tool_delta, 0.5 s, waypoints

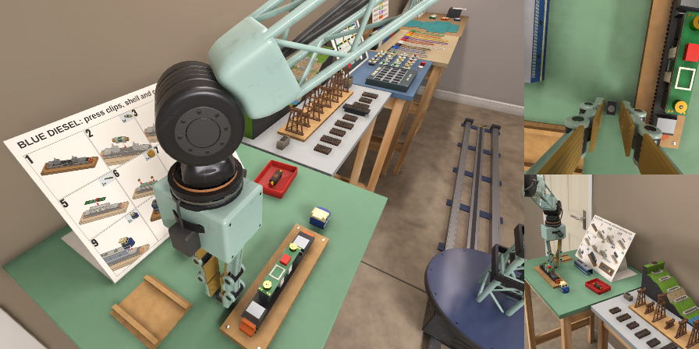R -65 472 270, 0 100 0, 84 0 -54, 26. Camera 505, 1 62 78, 100 -1 0

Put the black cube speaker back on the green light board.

R499499505500500500483
